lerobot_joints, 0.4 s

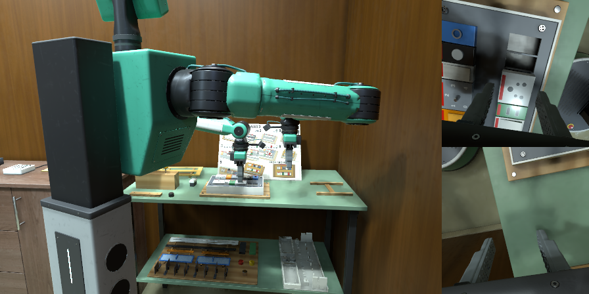R joints 81 55 -90 102 84 -84 -62, 579 -311 157, -1 0 -100, 94 34 -1, 56. L joints 77 2 -97 78 78 -81 8, 559 -109 76, 0 1 -100, -94 -34 0, 56. Torso joints 667. Base. Camera -578 -622 459, 86 46 -20, 47 -88 -2
{"right_j1.pos": 81.0, "right_j2.pos": 55.1, "right_j3.pos": -89.7, "right_j4.pos": 102.1, "right_j5.pos": 83.7, "right_j6.pos": -84.4, "right_j7.pos": -62.4, "right_grip.pos": 51, "left_j1.pos": 76.7, "left_j2.pos": 1.9, "left_j3.pos": -96.7, "left_j4.pos": 78.1, "left_j5.pos": 77.8, "left_j6.pos": -80.6, "left_j7.pos": 7.7, "left_grip.pos": 51, "t1.pos": 666.6, "forward.pos": 0.0, "left.pos": 0.0, "turn_left.pos": 0.0}

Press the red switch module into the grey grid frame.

{"right_j1.pos": 80.9, "right_j2.pos": 55.0, "right_j3.pos": -89.7, "right_j4.pos": 102.1, "right_j5.pos": 83.7, "right_j6.pos": -84.3, "right_j7.pos": -62.4, "right_grip.pos": 51, "left_j1.pos": 78.1, "left_j2.pos": 2.0, "left_j3.pos": -96.7, "left_j4.pos": 78.9, "left_j5.pos": 79.2, "left_j6.pos": -81.1, "left_j7.pos": 8.1, "left_grip.pos": 51, "t1.pos": 667.1, "forward.pos": 0.0, "left.pos": 0.0, "turn_left.pos": 0.0}
